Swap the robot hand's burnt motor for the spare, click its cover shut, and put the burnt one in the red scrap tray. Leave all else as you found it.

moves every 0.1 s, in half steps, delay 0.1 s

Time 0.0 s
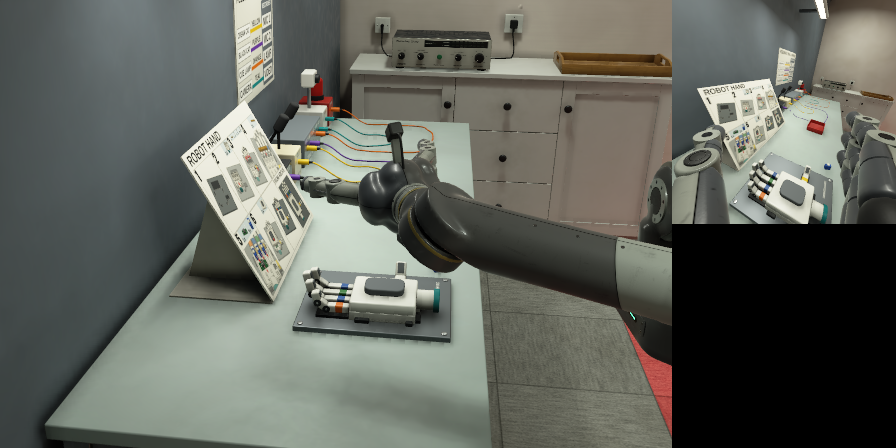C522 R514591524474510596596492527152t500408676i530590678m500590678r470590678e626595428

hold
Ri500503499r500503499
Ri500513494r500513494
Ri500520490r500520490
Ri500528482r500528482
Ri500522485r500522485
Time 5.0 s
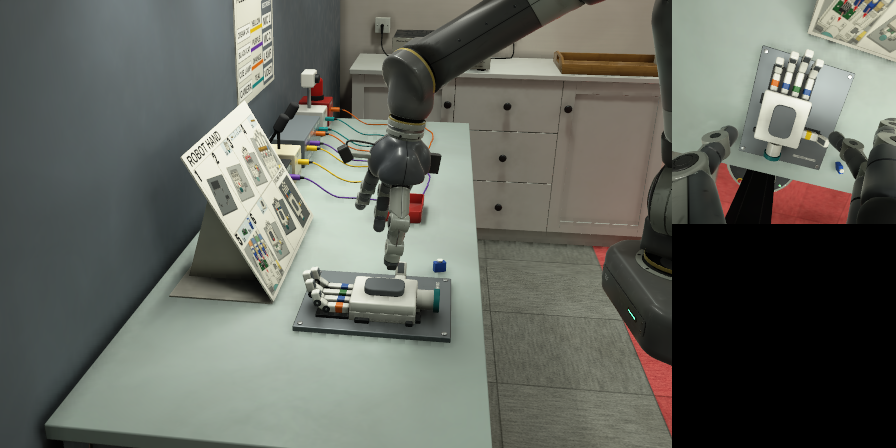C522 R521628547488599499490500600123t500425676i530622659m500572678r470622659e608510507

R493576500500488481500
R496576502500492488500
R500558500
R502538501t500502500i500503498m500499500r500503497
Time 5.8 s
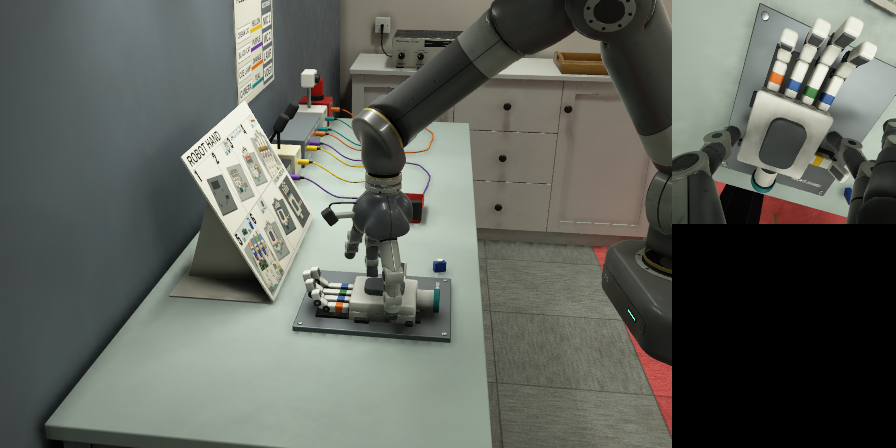C522 R520649546501600499482501598116t500429676i530624657m500569678r470621660e586522501

Rt500502500m500496500
Rt500502500m500495500
Rt500503500m500495500
Rt500504500m500495500
Rt500504500m500495500
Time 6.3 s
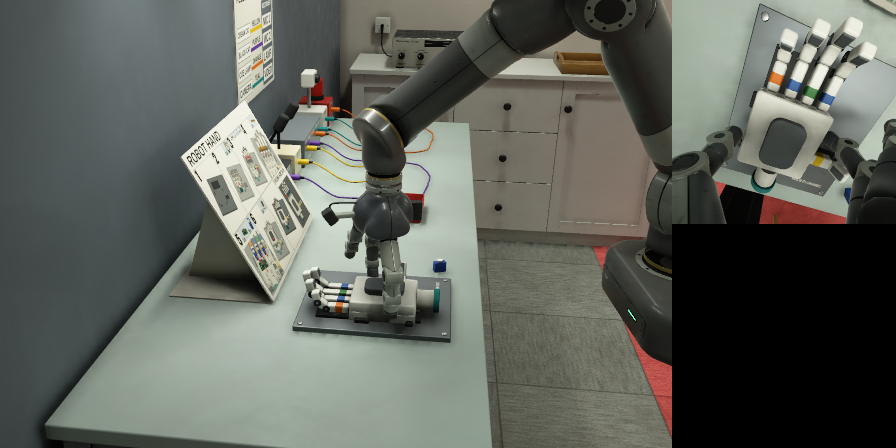C522 R520649547500600499482501598108t500432676i530625657m500563678r470621660e586522501

Rt500504500m500501500
Rt500506501i500499501m500488501r500503497
R500500500500496500500t500518501i500494505m500470498r500499500
R500500500500488500500t500529499i500493506m500452493r500496503
R499500497500486500500t500531498i500492506m500452491r500494505
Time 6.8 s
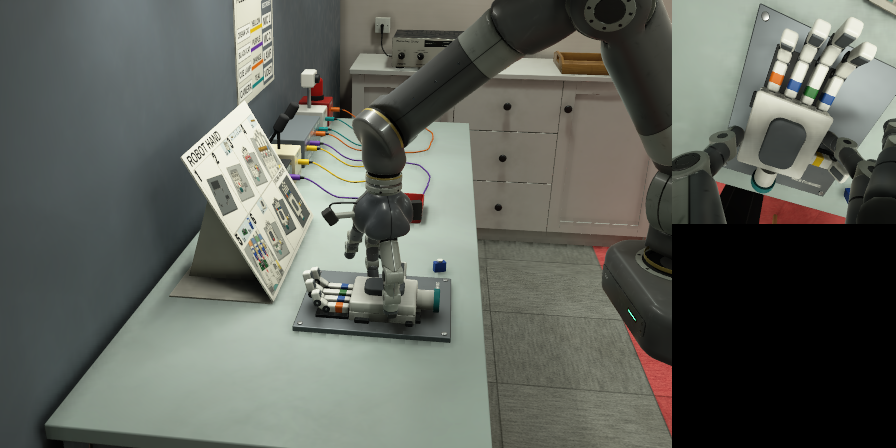C522 R520649546501600499482501598104t500434676i530624657m500562678r470620661e586522501

R499498497500486500500t500533497i500492506m500450490r500495504
R499498497500486500500i500492506r500496503
Ri500492505
R500498500502492501500i500492505r500497502
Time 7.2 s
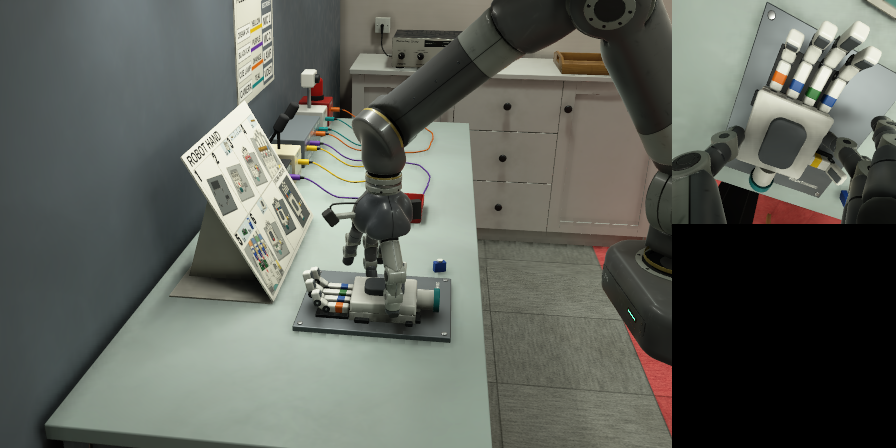C522 R520649546501600499477501597102t500435676i530613666m500561678r470611668e586522502

R500498500500500500500i500492505
R500498500500504500500i500492505
R500498500500504500500i500492505r500499500
R502494501500504500500i500492504r500499501
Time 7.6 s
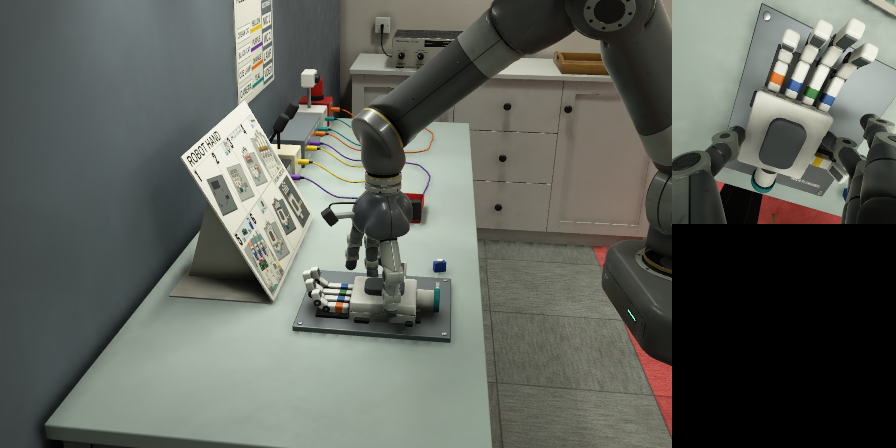C522 R520648546501600500481501598101t500436676i530604672m500560678r470608670e586522501

R500492500r500497501
R500492500r500496502
Ri500497501m500451491r500497502
Rr500495503
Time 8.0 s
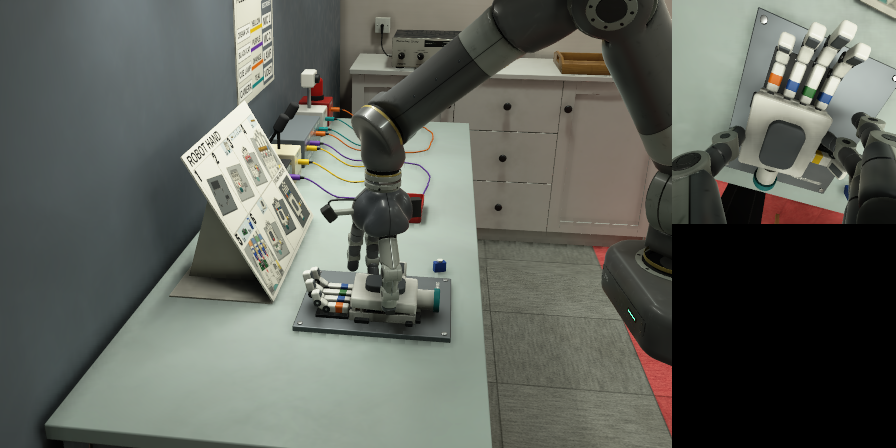C522 R520647547501600500483501599100t500436676i530596676m500560678r470605672e586522501

R503498499
Rr500499501
Rr500499500
Rr500501499
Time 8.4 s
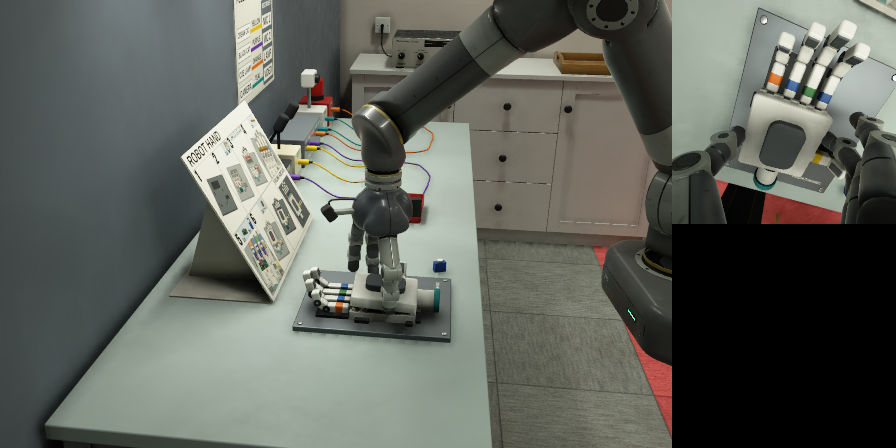C522 R520647547501600500483500599100t500437676i530594676m500560678r470602674e587521501

Rr500503498
Rr500499500
R501486498500498500500
R501468498500496500500
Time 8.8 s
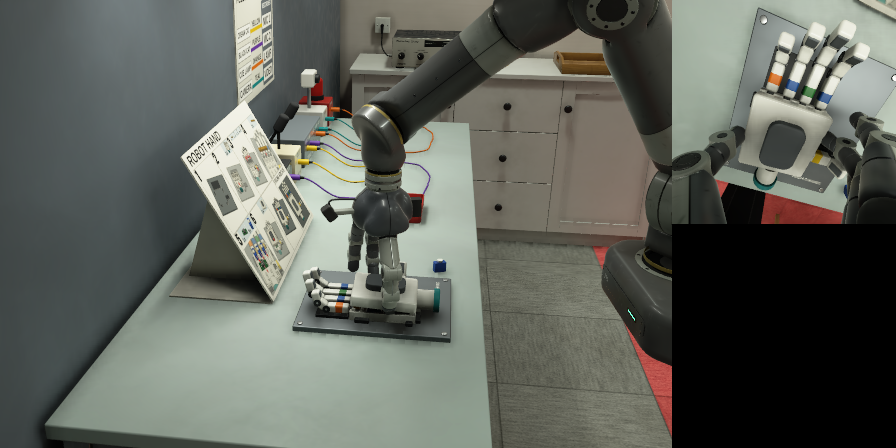C522 R520647547501600500483500599100t500437676i530594676m500560678r470602674e587521501

R497448486r500497501
R494436470500494500500r500496501
R491448441500490500500e537484484
R490472417498488499500r500497501
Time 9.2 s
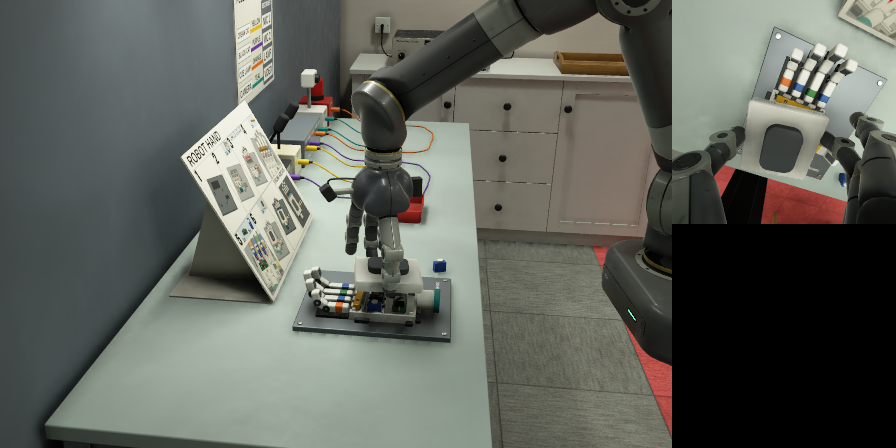C522 R519636542500600500480500598097t500437676i530594676m500558678r470596675e593518501

R488490401499488497500
R488494399501488498500
R488498399500488500500
R488502399500488500500
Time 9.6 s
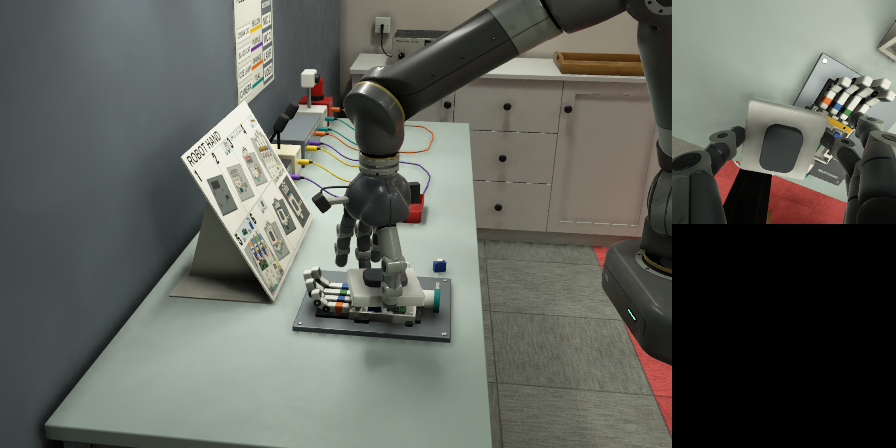C522 R516633520500600500471500596097t500437676i530594676m500558678r470595676e599517495

R487510400498488499500
R487520400498488499500
R485534409499490502500
R488546413499490502500e486530452
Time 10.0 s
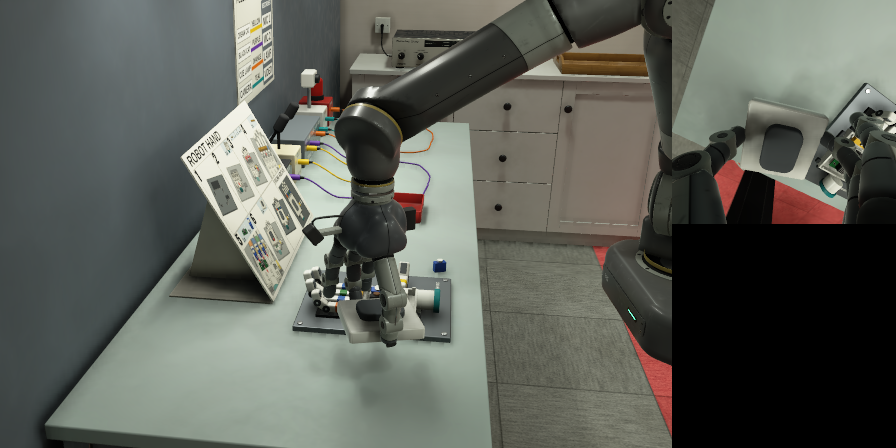C522 R513636498501600500463500593097t500437676i530594676m500558678r470595676e599519487

R493560438
R496574466499496502500
R498564489497498501500
R500544500t500528498m500458492
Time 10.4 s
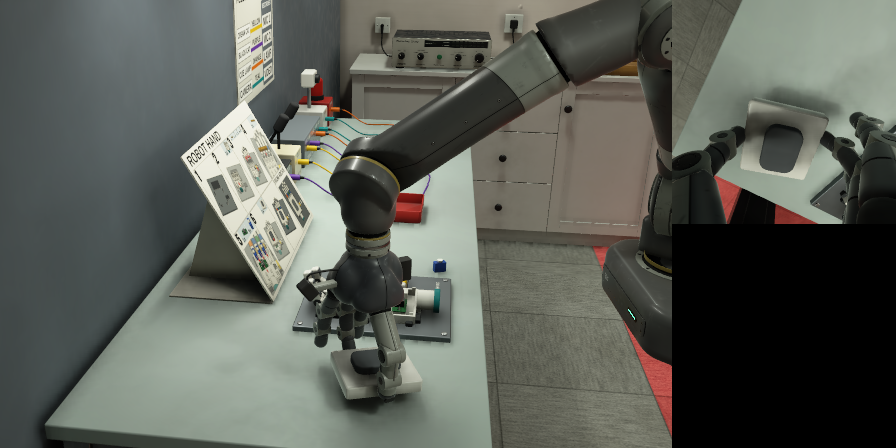C522 R512650486501600500458500591097t500437676i530594676m500558678r470595676e595527478

R501524503t500512500m500480499
Rt500499500m500500501
Rt500498500m500502500
Rt500497500m500503500
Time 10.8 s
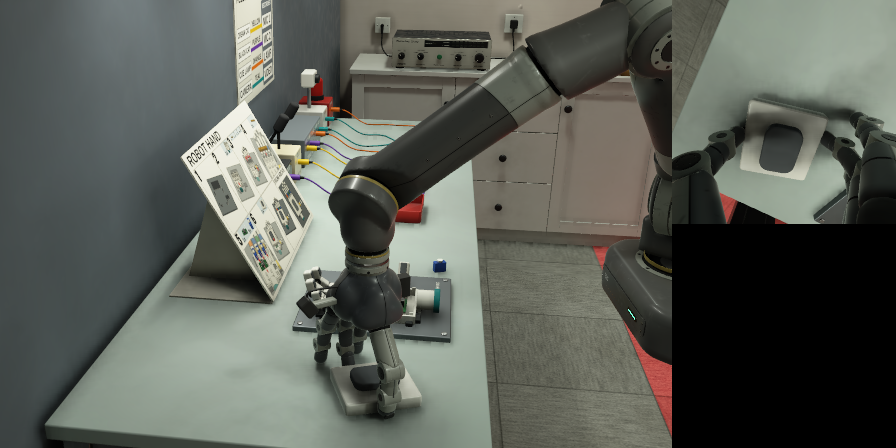C522 R512655486501600499459501591100t500436676i530594676m500559679r470595676e592529477

Rt500497501m500503500
Rt500490501i500511494m500513500r500511494
Rt500489500i500517491m500512499r500520489
Rt500493499i500517491m500508499
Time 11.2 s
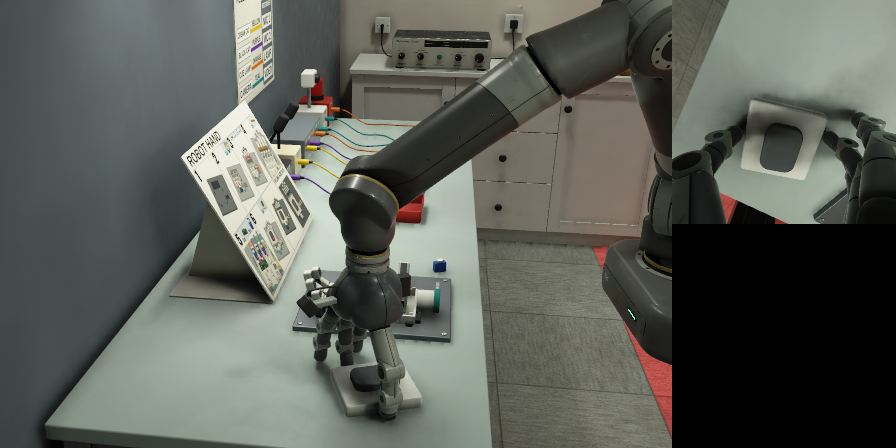C522 R512655487501600499459501591115t500429677i530599674m500568679r470599674e592529477

Rt500498499i500519488r500515491
Ri500514490r500512491
Ri500510492r500509492
Ri500505495r500506495
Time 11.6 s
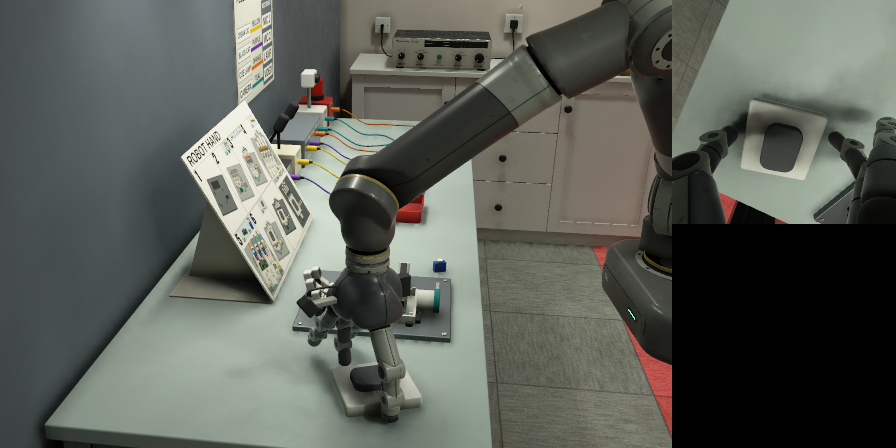C522 R512655487501600499459501591124t500425676i530621661m500572678r470620661e592529477

hold
Ri500504496
Ri500505496
hold
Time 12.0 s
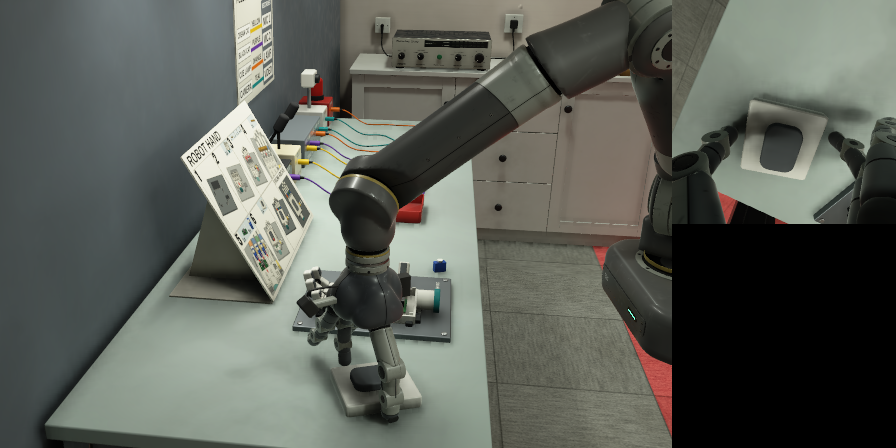C522 R512655487501600499459501591123t500425676i530620661m500572678r470625657e592529477

hold
R500486500t500506500i500501499m500494500r500500499
R500470500t500512500m500488500
R502454501m500488500
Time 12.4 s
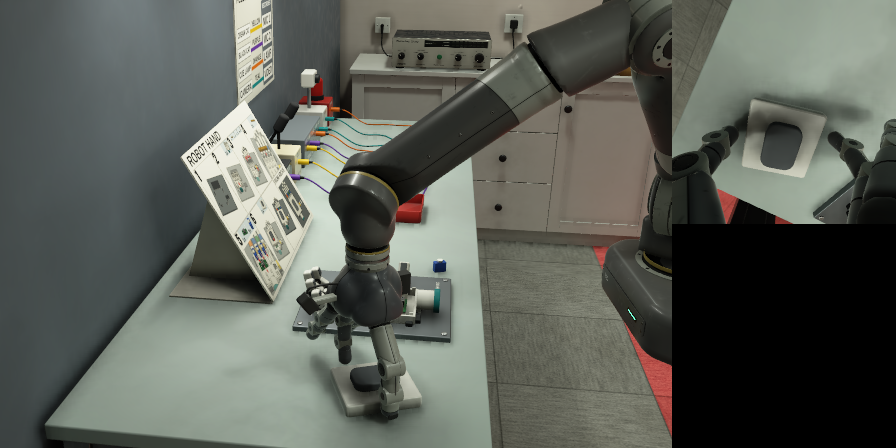C522 R512653486501600499459501591118t500428676i530625657m500569678r470623659e592528478

R501444506t500509500m500488500
R501440517t500505500m500488500
R504444531t500505500m500488500
R504452545t500506500m500488496
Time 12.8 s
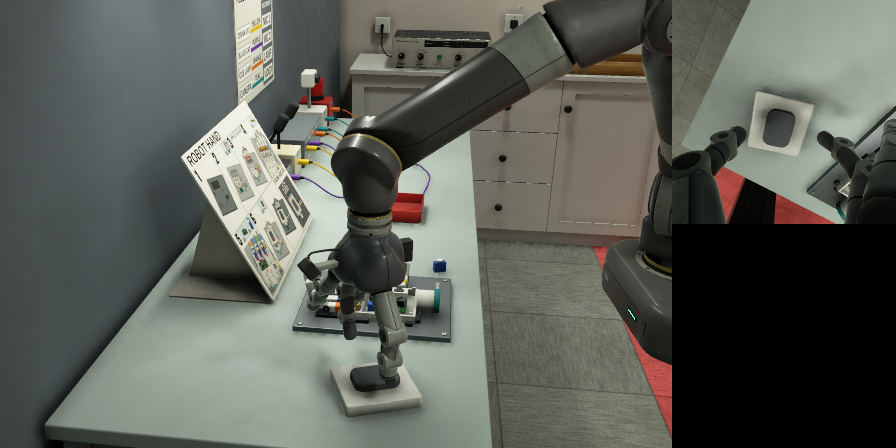C522 R512640489500600499459501591093t500437676i530625657m500554678r470619662e597523481

R504462555t500509500m500488490
R505470561t500509500m500487484
R506476564t500509500m500488486e506488523
R507480567t500511494m500489492
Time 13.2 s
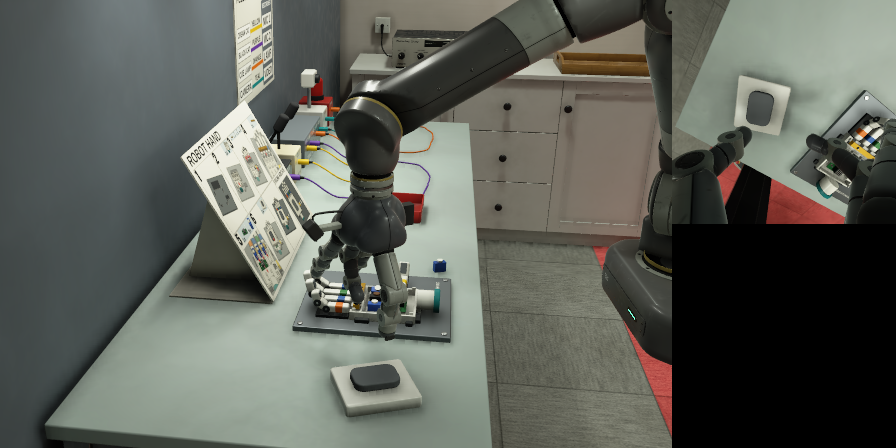C522 R513632501500600499459501591068t500446676i530625657m500537665r470619662e600518489

R507486567t500512489m500490497
R507492569t500512485m500489499
R508498568t500512486m500487499
R507502567502498501500t500510491m500489500
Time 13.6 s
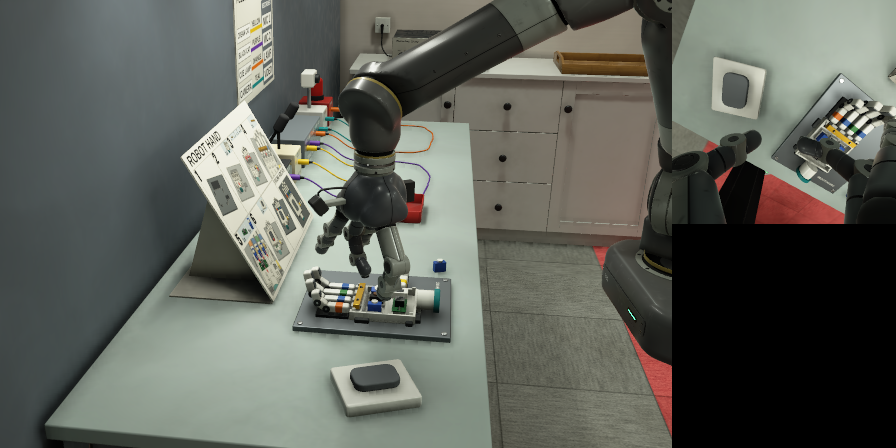C522 R515630516500600499459501591040t500461664i530625657m500524660r470619662e600516494

R505506568t500507496m500495500
R507510569t500505499m500496500
R508514568501500498500t500505501m500498500
R508518565t500505501
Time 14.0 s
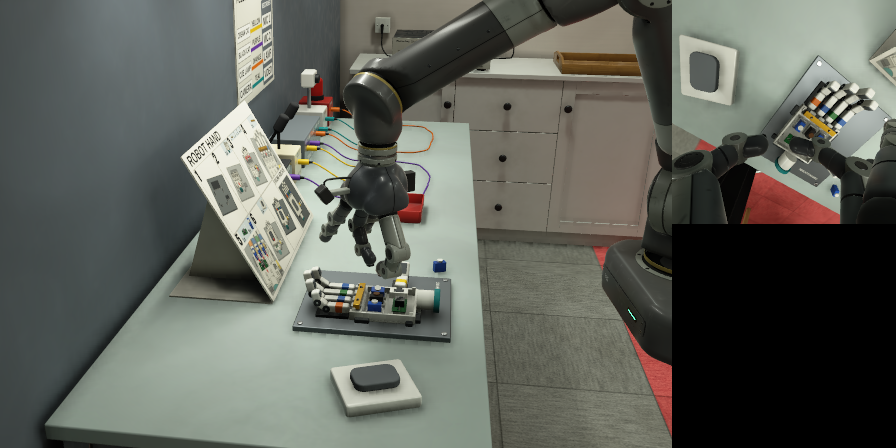C522 R516632531500600499458501591023t500470657i530625657m500516660r470619662e598515500

R506522564t500513501
R506526557t500505498i500498501m500494497r500504496
R505530547t500503500i500500499m500499500r500505495
R504528527t500504500i500501499m500501501e478512500
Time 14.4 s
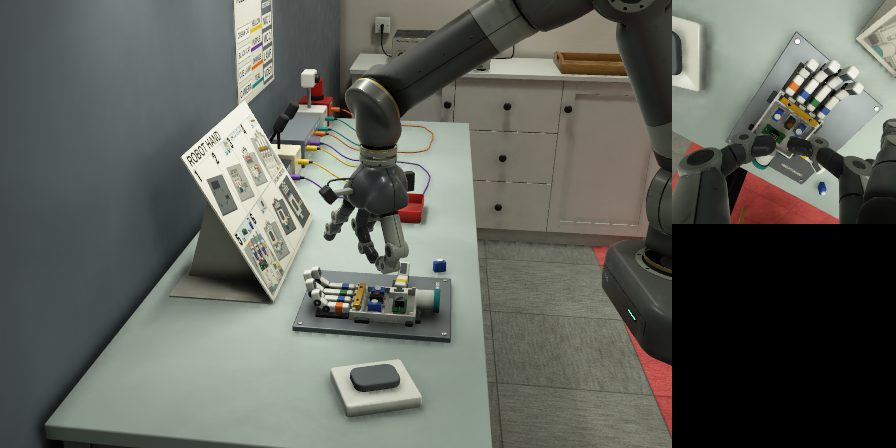C522 R518637544501600499458501591011t500478657i530623658m500513659r470619662e592517503

R501524510e484510495
R500516500t500501500m500500499e492506495
Rt500506496i500495504m500490494r500503497
R502500501t500502500i500500501m500501500r500508493
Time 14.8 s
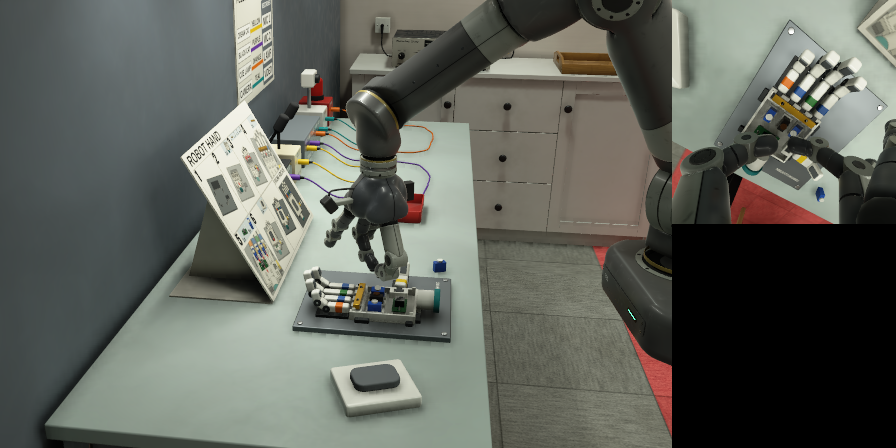C522 R518641547501600500458501591010t500481658i530625656m500514660r470619662e589519503

hold
Rm500506503
Rr500502498
hold
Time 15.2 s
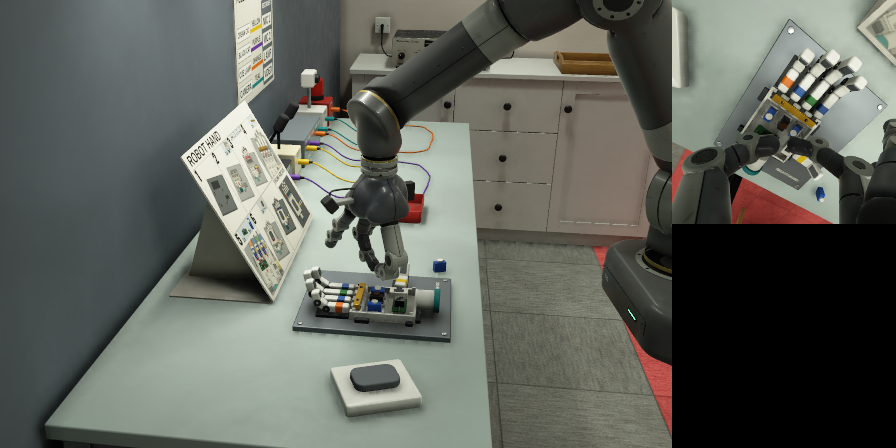C522 R518641547501600500458500591009t500483658i530624657m500515660r470626656e589519503

hold
R497516501
R497534501
R497540501499500502500
R498534499
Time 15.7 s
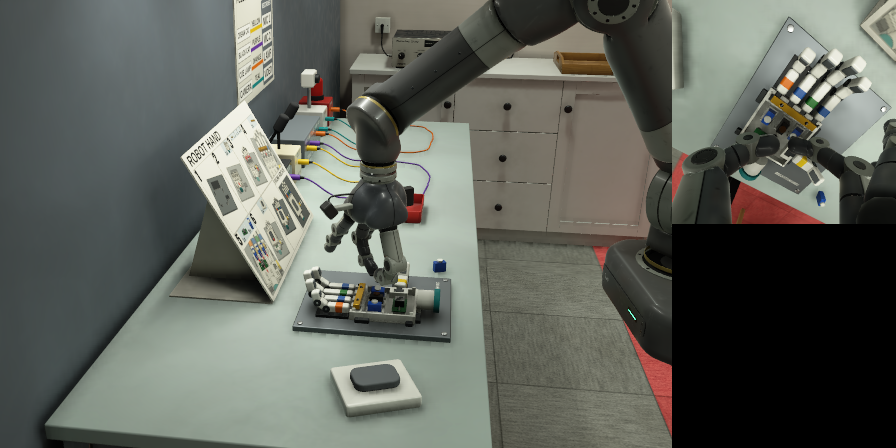C522 R518645547501600500458501591009t500483658i530624657m500515660r470625657e586521503

R500526500
R500518500
R502508501
hold
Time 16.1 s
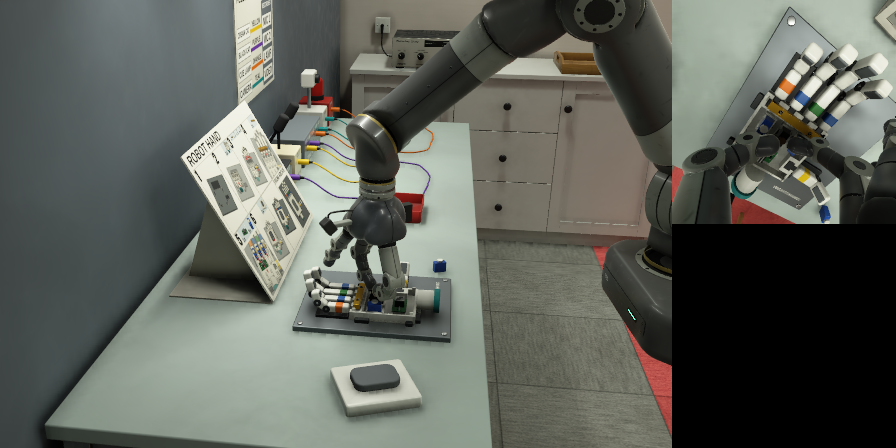C522 R518651547500600499458501591009t500483658i530624657m500515660r470625657e583523503

hold
Rt500505500m500496500
Rt500506500m500495500
hold
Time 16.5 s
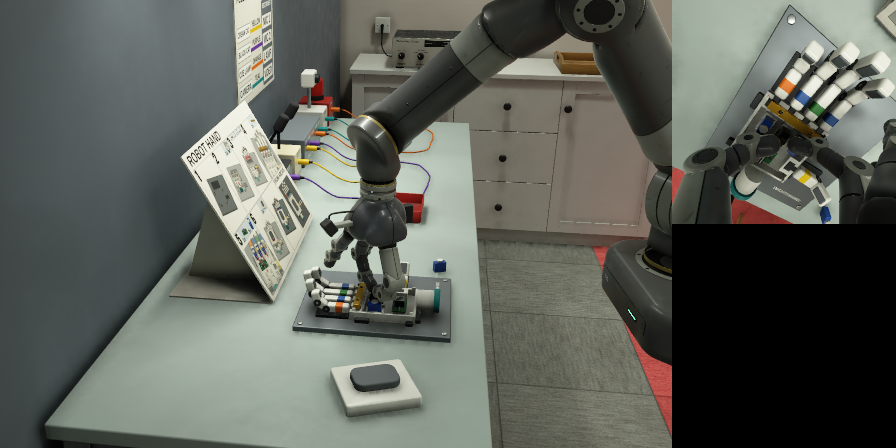C522 R518651547500600499458501591006t500484658i530624657m500513660r470625657e583523503

Rt500501500m500499500
Rt500500499i500498502m500497498r500498502
Ri500494505r500494505
Ri500493506r500493506
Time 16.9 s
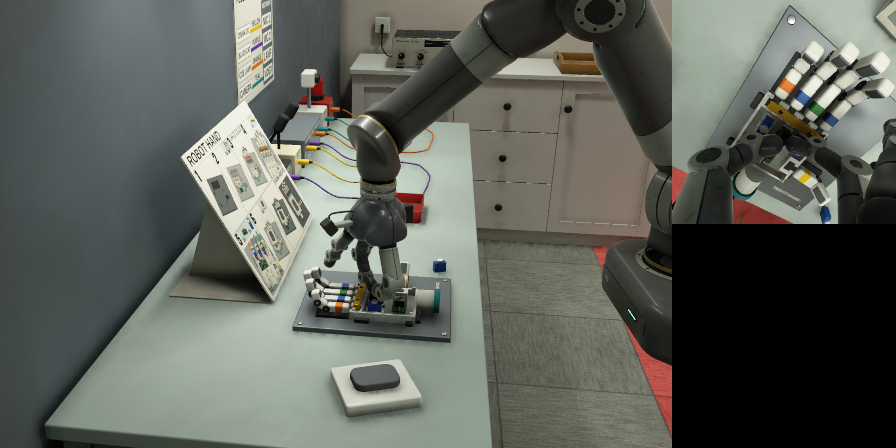C522 R518651547500600499458500591003t500486658i530624658m500512660r470624658e583523503

Rt500501499i500492506
Ri500493506r500494504
Ri500494505r500495504
Ri500495503r500495503
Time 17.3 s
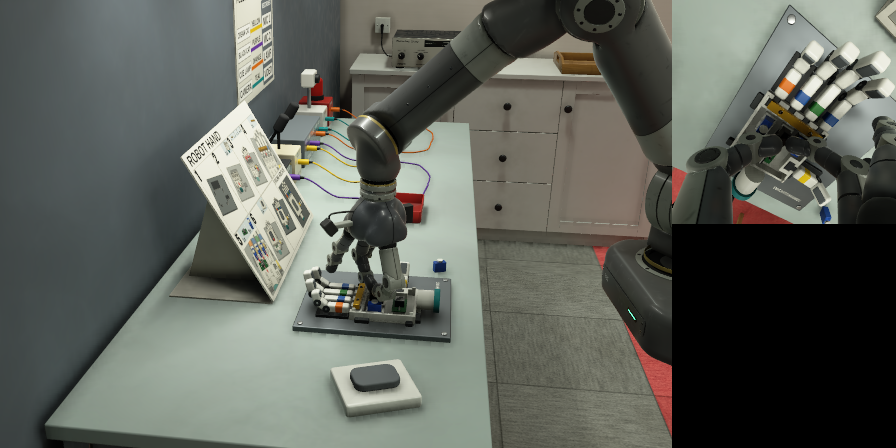C522 R518651547500600499458500591003t500486658i530615665m500512660r470616664e583523503

Ri500499500r500496503
R500492500i500500499
R500482500i500499500r500498501
R500468500
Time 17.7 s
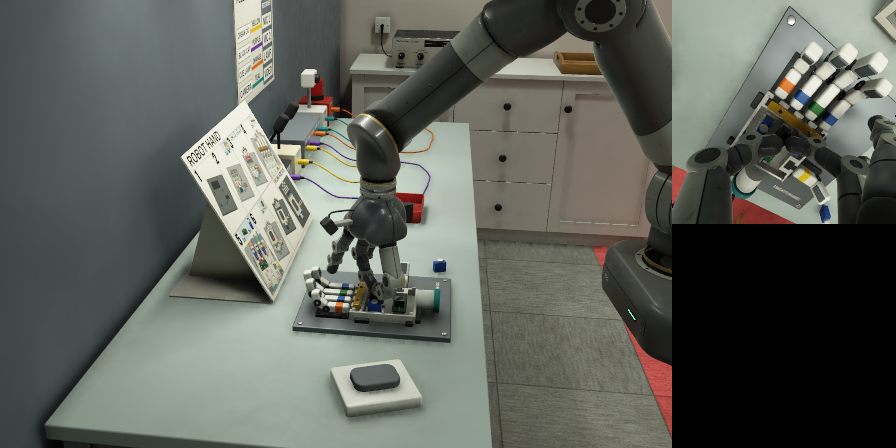C522 R518650547500600499458500591003t500486658i530612666m500512660r470612667e584523503

R501454503
R503436517502500501500
R507428536504500505500
R511448567503502509500
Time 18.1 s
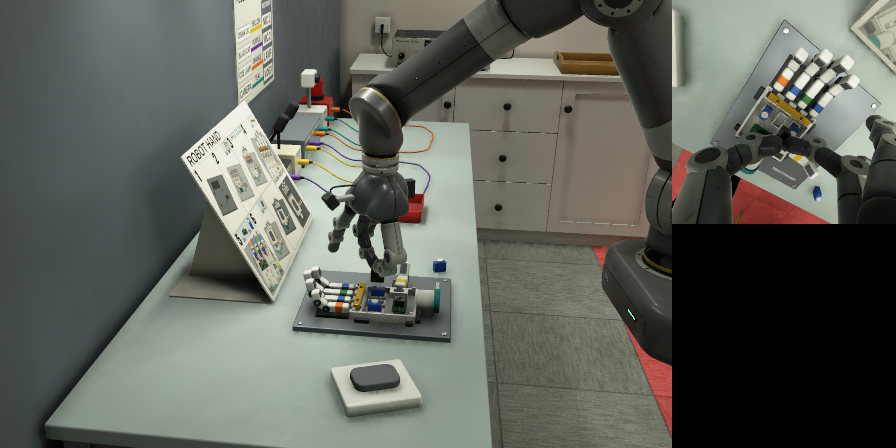C522 R518639550498600501458499591003t500486658i530610667m500512660r470610668e590518505

R515476591504506512500
R516492604506506513500e508490532
R517494605507504514500e504494531
R518494603507504514500
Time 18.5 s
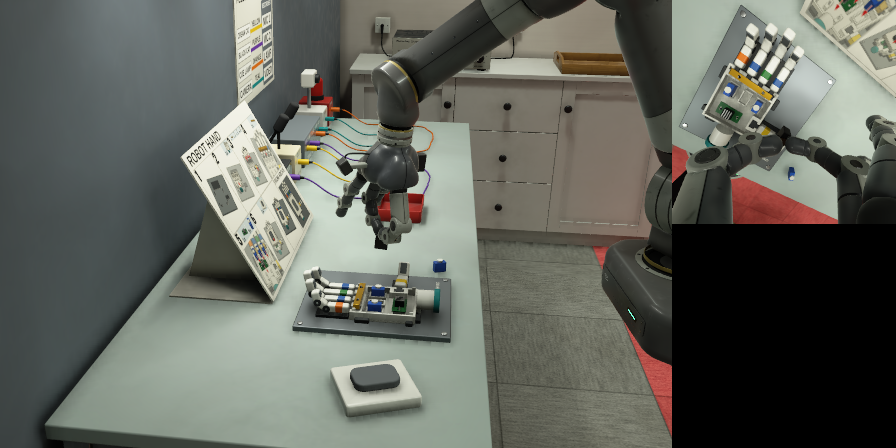C522 R521633569489599504461492592003t500486658i530610667m500512660r470610668e595514512

R517496605508506513500
R517498605508506510500
R517500602509506508500
R517500602509506508500
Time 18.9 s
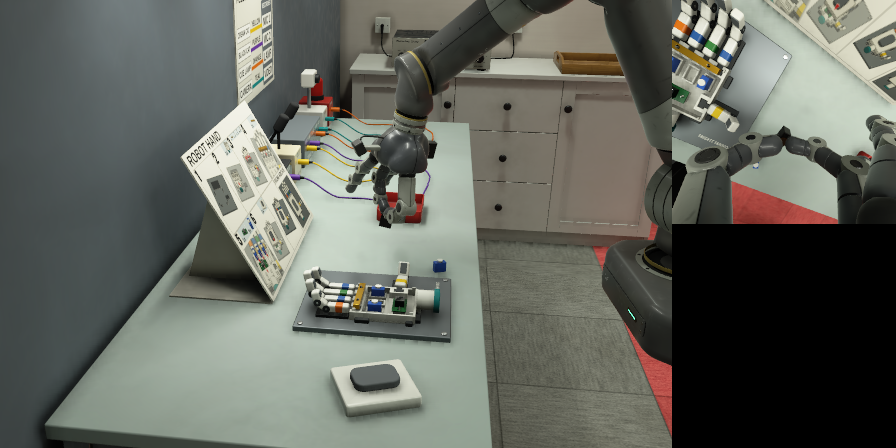C522 R525632593481598510466484592003t500486658i530610667m500512660r470610668e594514520

R516498604509506508500
R516500604508506505500
R514502603508506505500
R515504601508506505500e471522543
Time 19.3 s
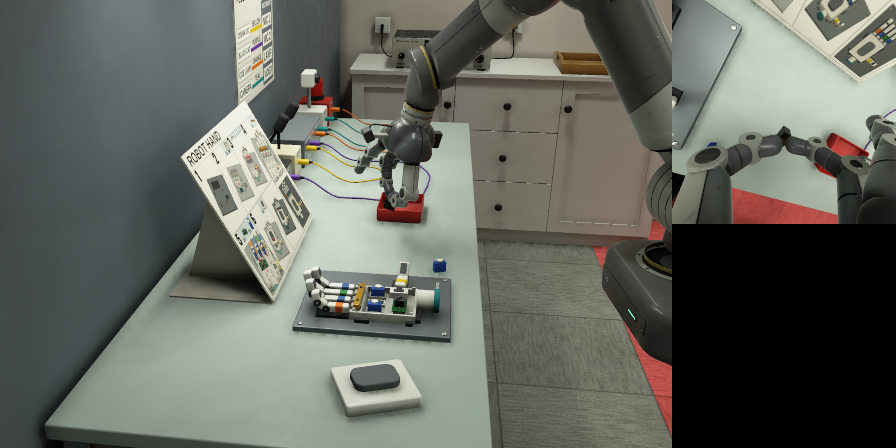C522 R528632616477596516471477593003t500486658i530610667m500512660r470610668e589517530

R517504602508506503500
R516506604508506503500
R516506604506506502500
R516508604504506501500
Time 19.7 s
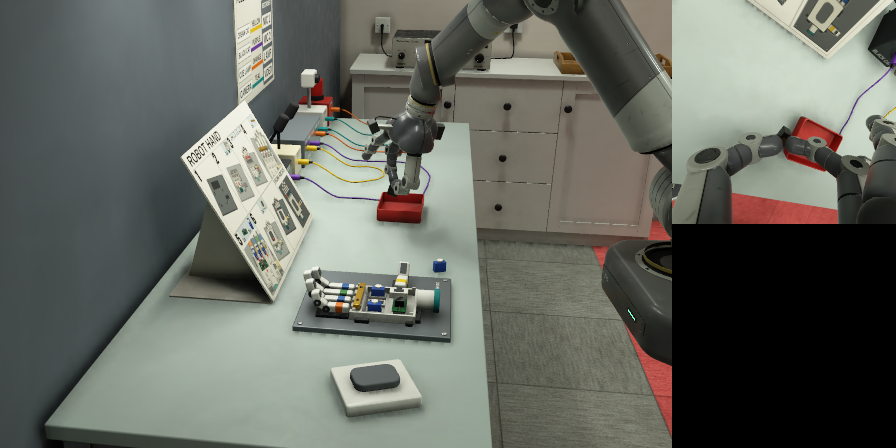C522 R532634639476595522475472593003t500486658i530610667m500512660r470610668e583522541

R514512603504506501500
R515514601503506499500
R514514595504504498500
R508524568
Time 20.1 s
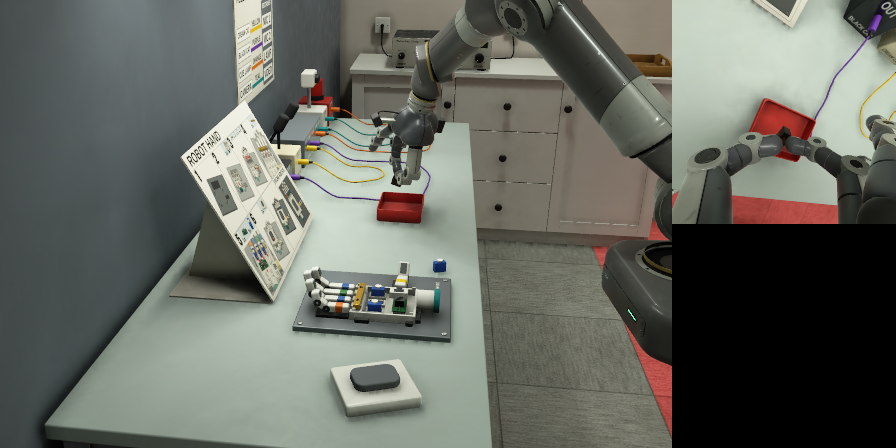C522 R535636662478594525479471593003t500486658i530610667m500512660r470610668e577531555

R503534535502502501500
R501524513503502502500
hold
hold
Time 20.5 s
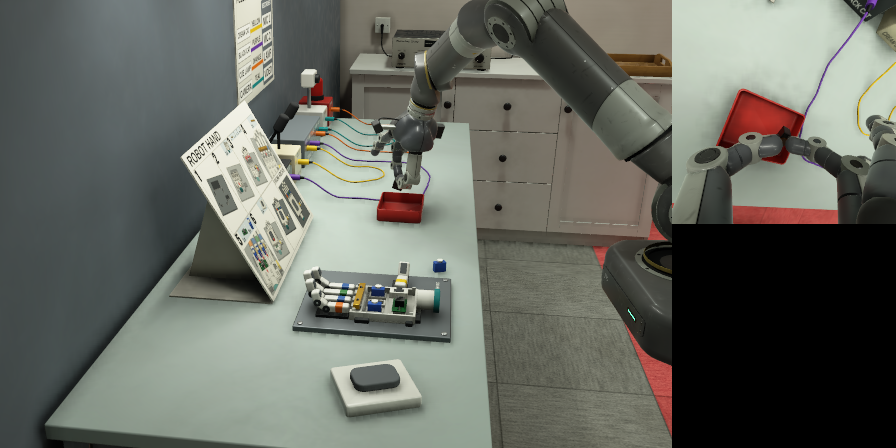C522 R536642669479594526480470593003t500486658i530610667m500512660r470610668e575538564

hold
R500516500
R500534500
R500544500
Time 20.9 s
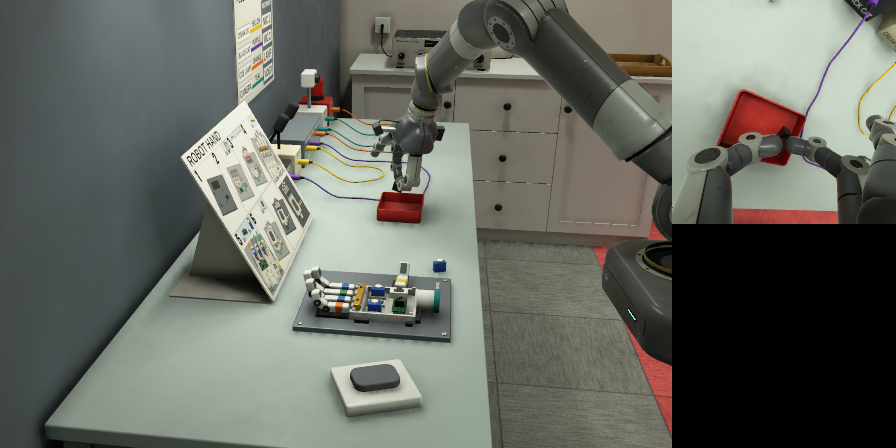C522 R536643669478594526480469593003t500486658i530610667m500512660r470610668e575538563

R498542499e484520506
R501532498e485516505
R500522500m500498499e495508504
R500510500500502500500t500501500m500499500e499504504
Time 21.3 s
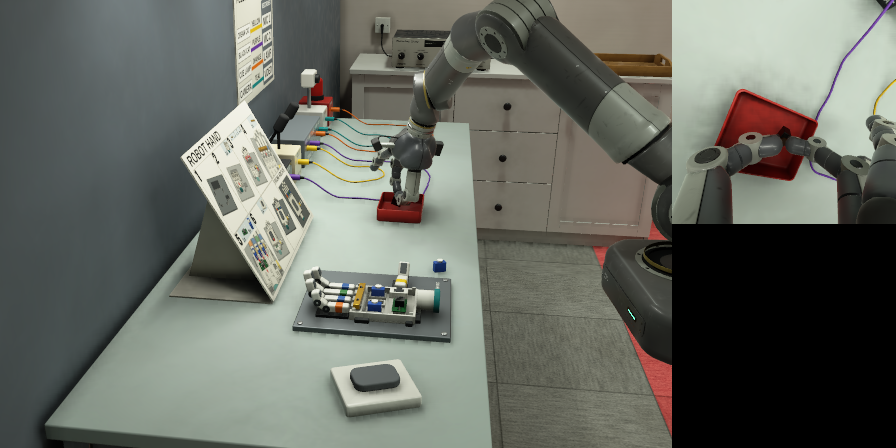C522 R536652669478594526480469593003t500486658i530610667m500512660r470610668e572541565

Rt500499500m500501500
R500498500t500497500m500502500
Rt500496500m500504500
Rt500495500m500505500
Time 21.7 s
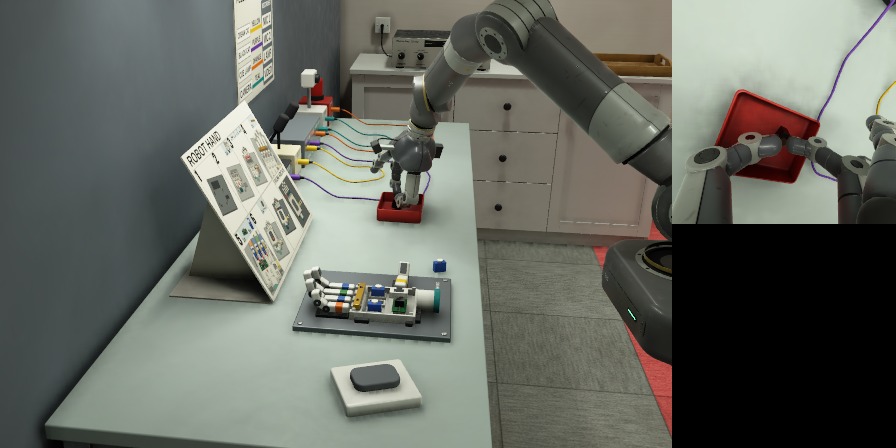C522 R536653669479594527480469593005t500484658i530610667m500513660r470610668e572542566

Rt500494500i500507495m500505500r500507495
Rt500494500i500509494m500504500r500510493
Ri500512492r500510492
Rt500499500i500509494r500508494
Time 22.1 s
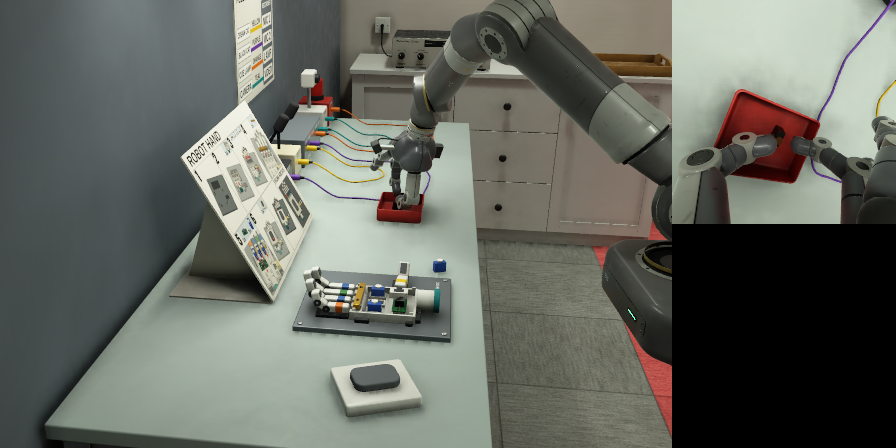C522 R536653669479594527480469593017t500478658i530617663m500518660r470617663e572542566

Rt500501500i500505496r500505496
Rr500504497
Ri500502498
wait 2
R501476498
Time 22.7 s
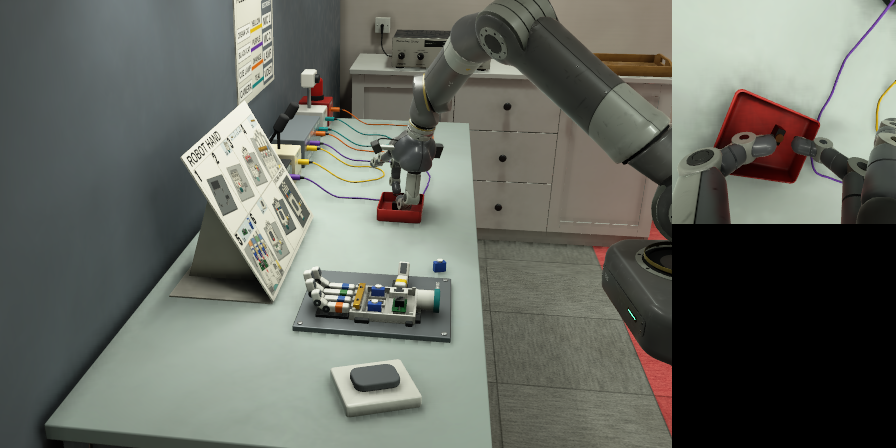C522 R536653669479594527480469593017t500479658i530622659m500519660r470625657e572542566

R502450497t500504500m500496500
R503428485501496498500t500502499i500501499m500497499r500498502
R504420469501492498500t500503500i500502498m500497500r500499500
R510430442501488498500t500501499m500498499r500499501
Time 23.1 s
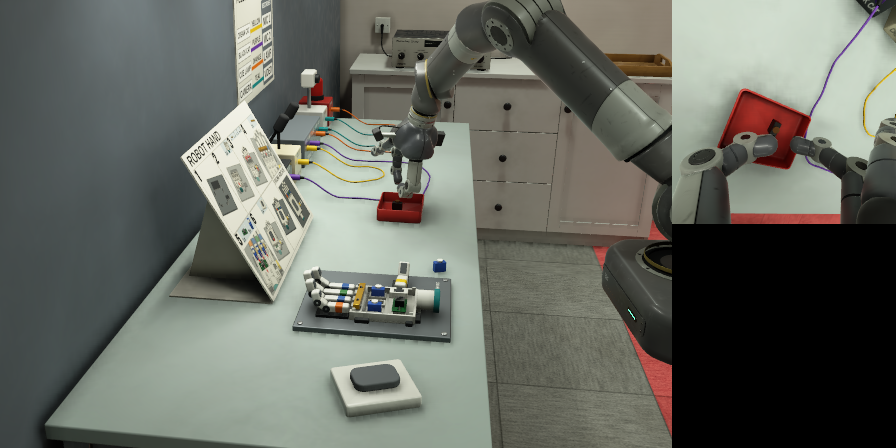C522 R536643668479594527479469593013t500481658i530622659m500517660r470625657e574537562

R514448416501482496500i500499500m500498499r500497503
R518466404500480493500t500499500i500503497m500499500r500503497
R517476401499480494500t500501500i500502498m500498499r500500499
R518482399496478492500t500500501i500506495m500499500r500503497e542458439
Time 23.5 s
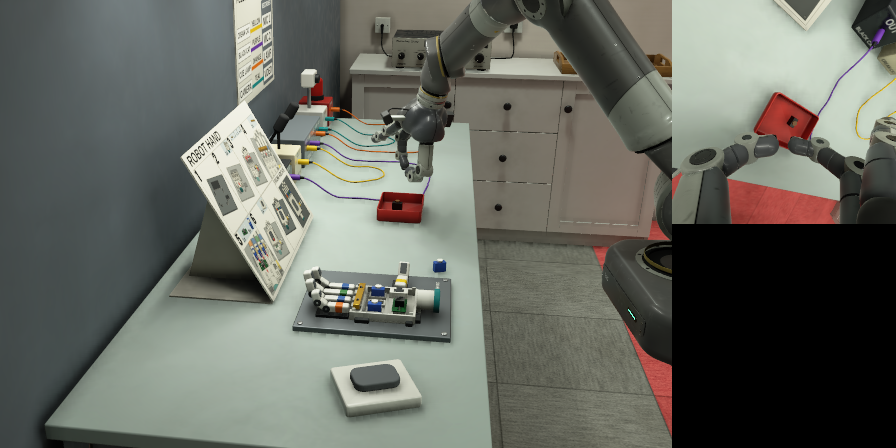C522 R539632654478594526469468590010t500482657i530619662m500515659r470622660e583524549

R519488398495478489500t500502500i500503497m500498500r500497502e539464444
R515496397493478488500t500501500i500505495m500499500r500502499
R516500398490478486500t500501500m500501501r500502499
R518508399489478483500
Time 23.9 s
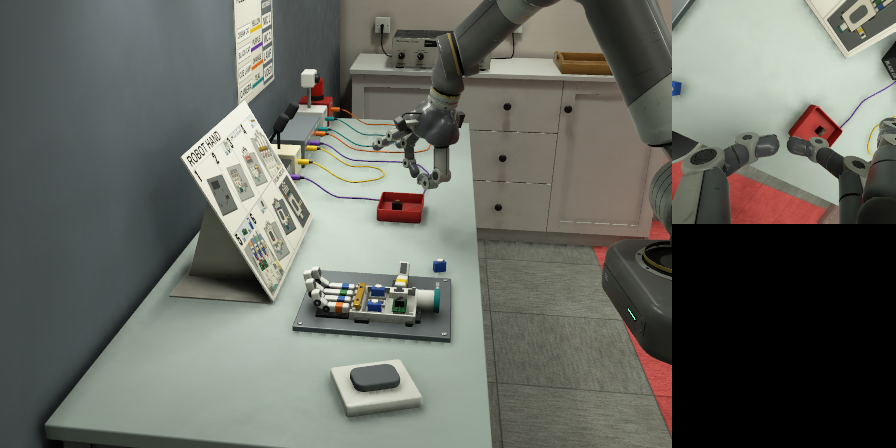C522 R543628629479596520452472583008t500482658i530622660m500513659r470622659e594514537

R516514398489478483500
R515522400488478482500
R516528403487478480500
R514538406485480478500
